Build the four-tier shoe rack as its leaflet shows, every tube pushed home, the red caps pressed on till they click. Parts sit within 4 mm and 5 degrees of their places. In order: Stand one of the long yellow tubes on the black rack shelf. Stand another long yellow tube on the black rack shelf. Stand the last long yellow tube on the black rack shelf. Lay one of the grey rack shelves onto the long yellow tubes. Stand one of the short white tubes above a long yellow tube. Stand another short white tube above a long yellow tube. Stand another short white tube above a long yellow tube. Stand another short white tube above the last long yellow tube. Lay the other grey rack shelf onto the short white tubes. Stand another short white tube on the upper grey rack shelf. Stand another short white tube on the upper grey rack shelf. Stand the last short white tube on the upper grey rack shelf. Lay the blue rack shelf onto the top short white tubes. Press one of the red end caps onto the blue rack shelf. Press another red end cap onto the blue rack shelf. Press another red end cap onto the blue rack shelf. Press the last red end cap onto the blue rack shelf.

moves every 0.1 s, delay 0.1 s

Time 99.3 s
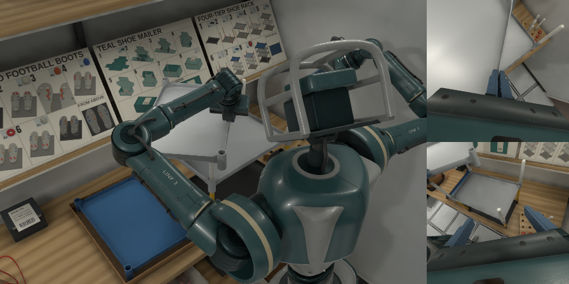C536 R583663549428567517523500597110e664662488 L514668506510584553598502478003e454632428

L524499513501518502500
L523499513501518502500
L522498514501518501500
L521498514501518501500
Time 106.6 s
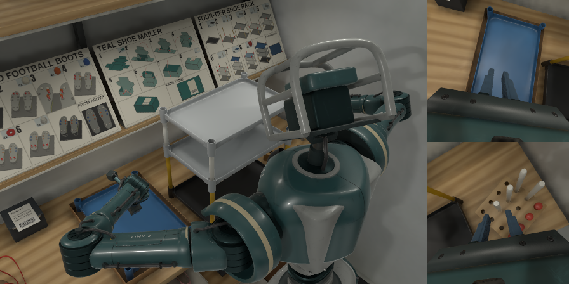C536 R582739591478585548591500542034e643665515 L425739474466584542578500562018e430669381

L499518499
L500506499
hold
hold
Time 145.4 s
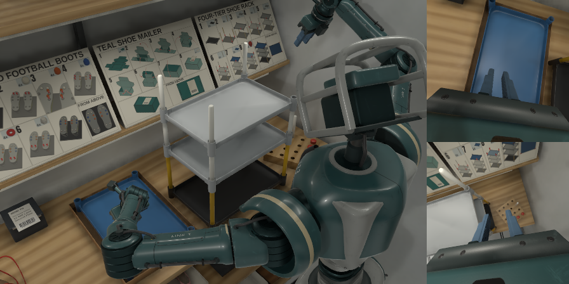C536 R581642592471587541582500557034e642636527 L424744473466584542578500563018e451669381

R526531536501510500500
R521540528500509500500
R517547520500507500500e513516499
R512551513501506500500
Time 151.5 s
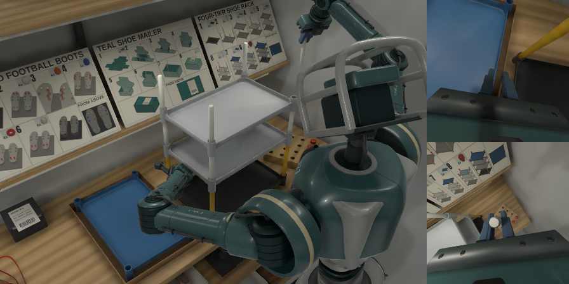C536 R583646602482586547593499536015e638634527 L454756511466584542578500563018e462681419

R484498446499498500500e522500492
R484500446499498500500
R483502445499498500500
R483501445499497500500
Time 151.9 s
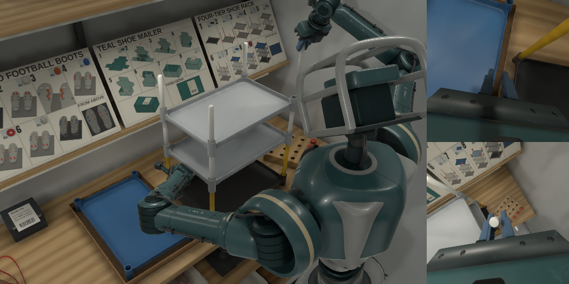C536 R576645578481586547592499539015e646635524 L454756511466584542578500563018e462681419

R483501446
R484502449499498500500e502495497
R487509459499498500500e503497497
R491515472
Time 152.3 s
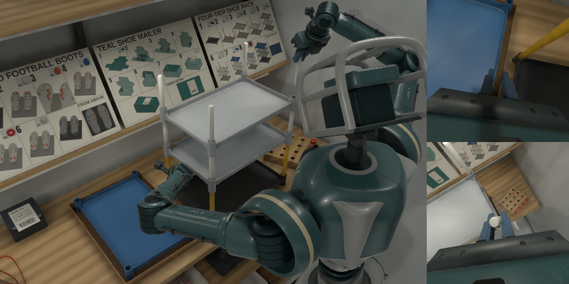C536 R570646557480586546591499542015e648633523 L454756511466584542578500563018e462681419

R496512487
hold
hold
hold
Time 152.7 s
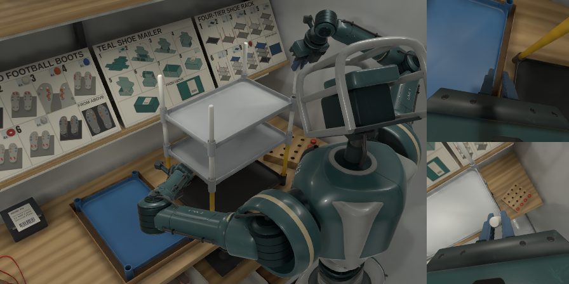C536 R569649554480587545591499542015e648634523 L454756511466584542578500563018e462681419

R500508498
R500516498
R500519499
R500517500
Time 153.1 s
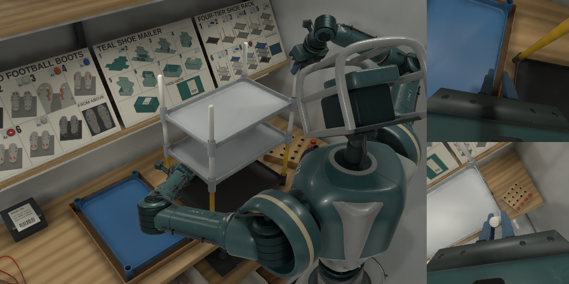C536 R569655553480587545591499542015e649637523 L454756511466584542578500563018e462681419

R500510500
hold
hold
hold
R500503500 L496510504
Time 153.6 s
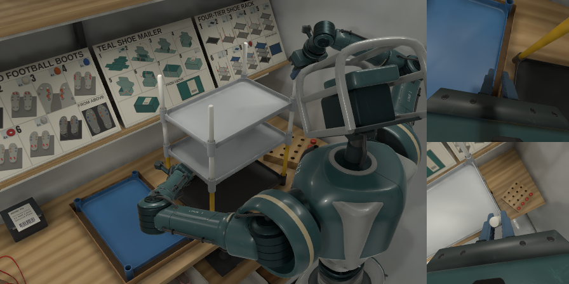C536 R569657553480587545591499542015e650638523 L454756511466584542578500563018e462681419

R500507500 L492520509
R500509500 L491526512
R500507500 L491525513
R500503500 L491523511
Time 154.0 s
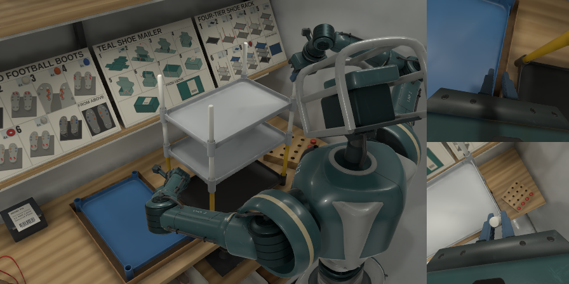C536 R569659553479586546591500542015e651639523 L450765516466584542578500563018e468687425

R500501500 L492521510
R500501501 L493517509
L495513507
L497507503
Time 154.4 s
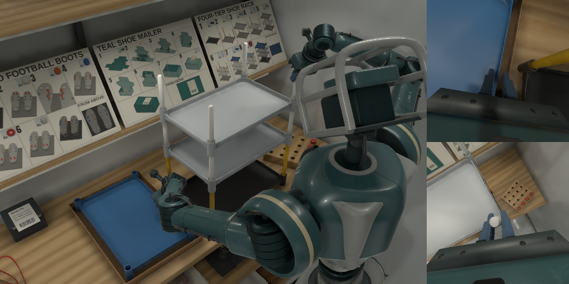C536 R569659553479587545591500542015e651639523 L447773519466584542578500563018e475692430

hold
hold
R500501501500500500519 L500501500500500500482
hold
hold
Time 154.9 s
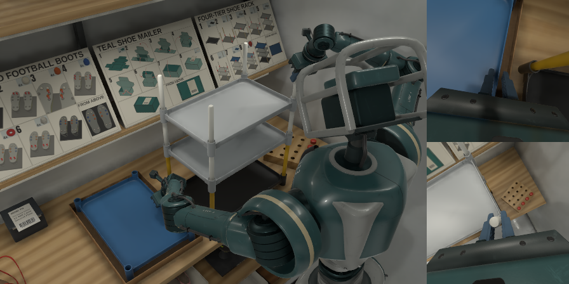C536 R570659553479587546591500542019e651639523 L447773519466584542578500563011e475693430

R499500500
hold
hold
hold
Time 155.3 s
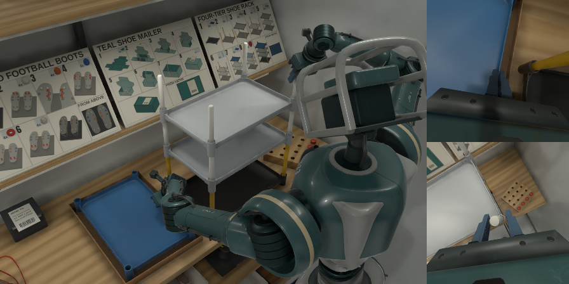C536 R569660553479587546591500542034e651639523 L447773520466584543578500562003e476693430

hold
hold
R503486494 L499487500499500501500e493489499
R506472487 L500474499e486481495
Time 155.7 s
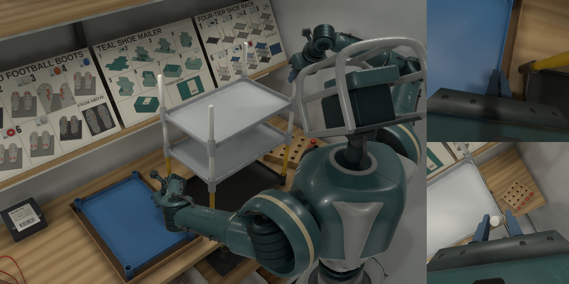C536 R570658553479587545591500542034e651639523 L447772519466584542578501562003e474691430

R510458481 L502466493498500502500e480477489
R512454480500499501540 L508468484498501503500
R510464487501493502540 L516471473
R508477496503487503540 L523473462
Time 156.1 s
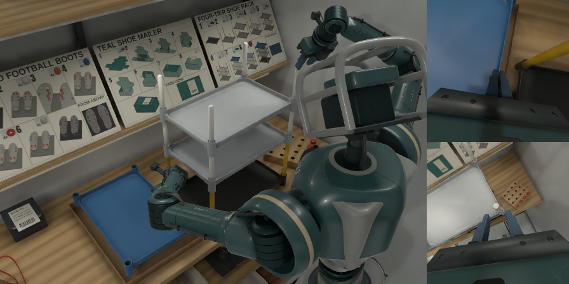C536 R574640545476586545589500546043e651633521 L451759513465584541578502562003e464682422

R507486501504484505540 L528475455e476483463
R506488502504482505540 L529473453e480482465
R507489503504482505540 L527467457e484480469
R507489504504482505540 L522459464
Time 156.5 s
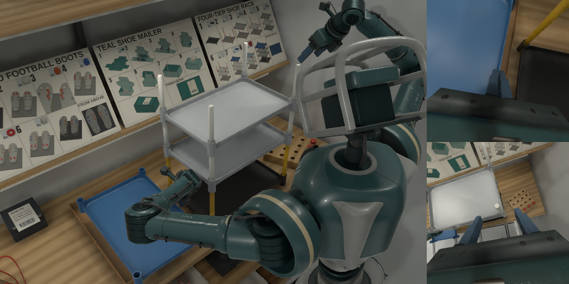C536 R576635546459581542574503567079e657638519 L463748493465584542578502562003e455675406

R507489504505482506500 L514449478
R507489504504482506500 L506441491499500502500
R507489504504482505500 L501436498e496467495
R507489504505481505500 L500436500e498465496
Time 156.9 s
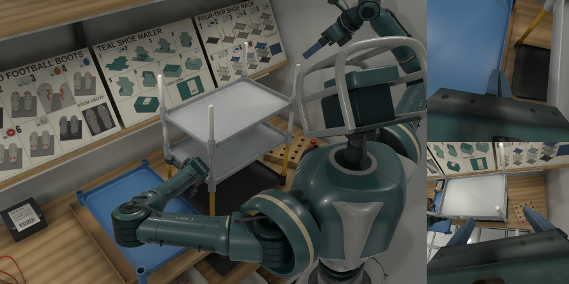C536 R579630548442575533553504585110e661643518 L467724487465584541578502563003e452664400

R508489503505482505500 L499435501
R508490502504483505500 L498436502
R506491502503485505500 L496437506
R505493501503488504500 L492437510e504471504
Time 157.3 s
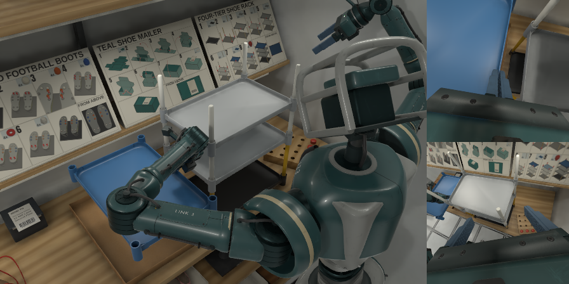C536 R582625549430568521529501596110e663646517 L466697488465584541578503563003e452652399

R503496501502494502500 L488440514e506472508
L485441517e508474512
L485442518e510475515
L486441517e512473516
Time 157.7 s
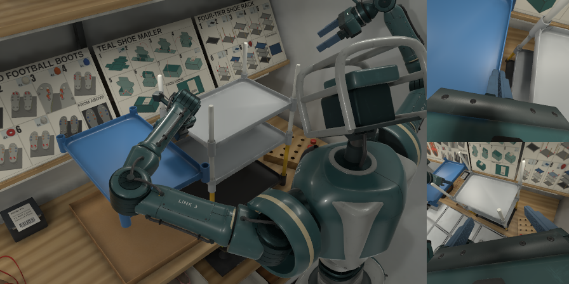C536 R583624549428567518524500597110e664647517 L460672495465584541578503562003e456641403

L489440513
L492439509500500502500
L494439506
L498439504500501502500
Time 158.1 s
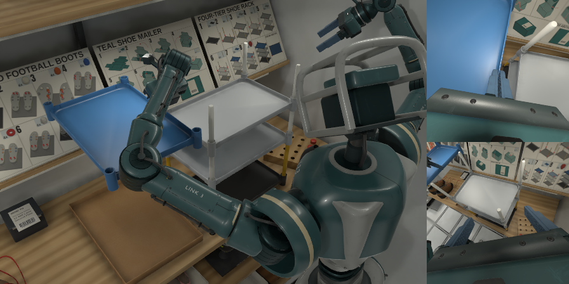C536 R583624549428567518524500597110e664647517 L456646500465584541578503562003e462630410

L513450502500505502500e517474509
L530463500500510502500e514479504
L546479498500515502500e508489501
L556492498500519501500e503496501
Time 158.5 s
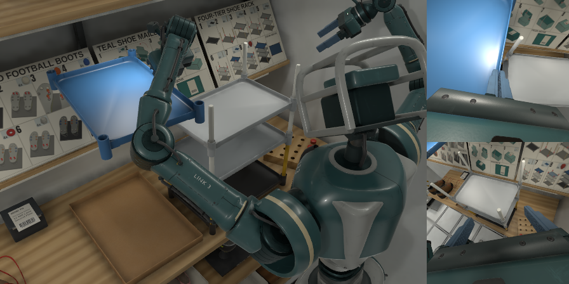C536 R583624549428567518524500597110e664647517 L468630500470584546586503551003e467622412

L557499500499521501500e502498503
L554500502499521501500e504499507
L550500505500521501500e506500510
L545500508500521501500e507500512
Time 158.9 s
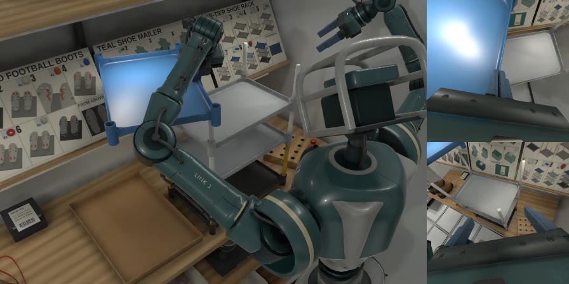C536 R583624549428567518524500597110e664647517 L491630501486584553598502521003e468622415

L540499510500520501500
L536499512500520502500
L533499515500520502500
L530499517501521501500
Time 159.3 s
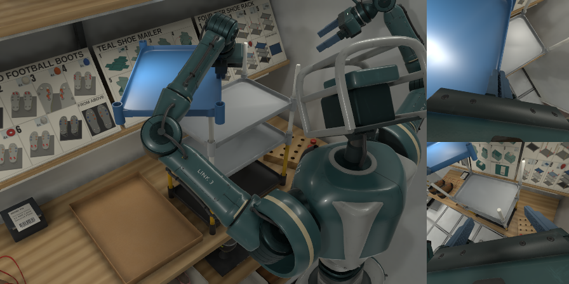C536 R583624549428567518524500597110e664647517 L507630506503584554599503490003e472623422

L527499517501520501500
L525499517501520501500
L526498515501520501500
L528499513501520502500
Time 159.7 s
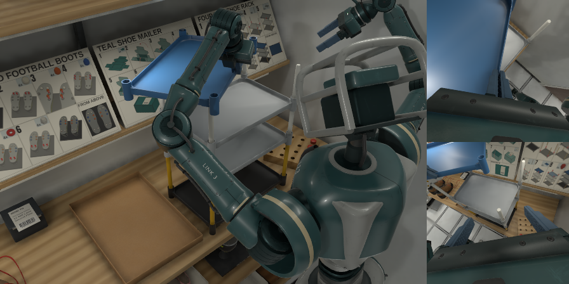C536 R583624549428567518524500597110e664647517 L519630514521584550591502459003e478625431

L528499511501520502500e517500516
L527499511502520501500e517500516
L523499510502519501500e517502515
L520502509502518501500e517503514
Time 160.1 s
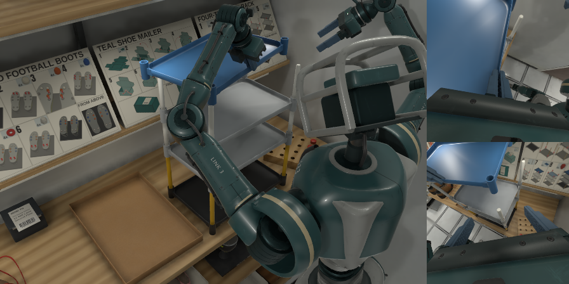C536 R583624549428567518524500597110e664646517 L531630518535584542575502433003e486626439

L514507507501512501500
L509511505501506501500
L504508503
hold
